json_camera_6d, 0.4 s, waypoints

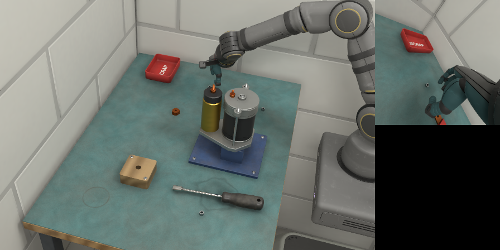R 84 -142 1444, -3 75 66, -16 -66 74, 21, tips 13 16 91, 14 63 91, 5 36 62. Base. Camera 901, 4 -75 -66
{"arm": {"position": [0.084, -0.142, 1.444], "rotation": [-0.986, 0.084, -0.143, -0.163, -0.655, 0.738], "gripper": 0.021, "thumb": [0.013, 0.016, 0.091], "index": [0.014, 0.063, 0.091], "middle": [0.005, 0.036, 0.062]}, "base": [0.000, 0.000, 0.000]}

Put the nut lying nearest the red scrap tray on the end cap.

{"arm": {"position": [0.074, -0.130, 1.503], "rotation": [-0.972, 0.124, -0.200, -0.232, -0.646, 0.727], "gripper": 0.021, "thumb": [0.013, 0.016, 0.091], "index": [0.013, 0.063, 0.091], "middle": [0.005, 0.037, 0.062]}, "base": [0.000, 0.000, 0.000]}
